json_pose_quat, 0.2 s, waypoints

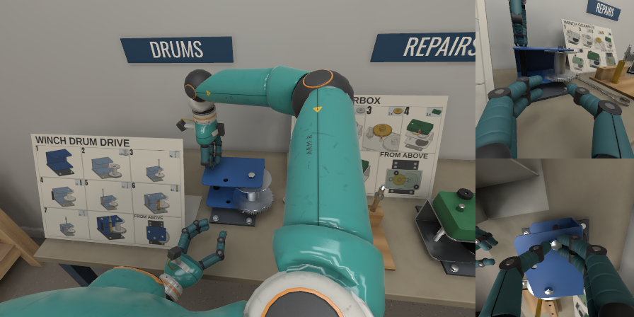R 561 -136 145, 0 0 -100, 95 -32 -1, 9, tips 0 -14 146, 12 12 148, -12 12 148. L 378 -124 74, 79 -61 0, -61 -79 0, 38, tips 0 28 145, 12 -27 147, -12 -27 146. Base. Camera -11 -182 648, 75 -4 -66, -10 -99 -6
{"right": {"position": [0.561, -0.136, 0.145], "rotation": [0.003, -0.813, -0.582, 0.001], "gripper": 0.009, "thumb": [0.000, -0.014, 0.146], "index": [0.012, 0.012, 0.148], "middle": [-0.012, 0.012, 0.148]}, "left": {"position": [0.378, -0.124, 0.074], "rotation": [0.226, 0.670, -0.229, 0.669], "gripper": 0.038, "thumb": [0.000, 0.028, 0.145], "index": [0.012, -0.027, 0.147], "middle": [-0.012, -0.027, 0.146]}, "base": [0.000, 0.000, 0.000]}

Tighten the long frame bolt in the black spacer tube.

{"right": {"position": [0.560, -0.136, 0.144], "rotation": [0.000, -0.925, -0.380, 0.004], "gripper": 0.000, "thumb": [0.000, -0.014, 0.145], "index": [0.012, 0.004, 0.147], "middle": [-0.012, 0.012, 0.146]}}
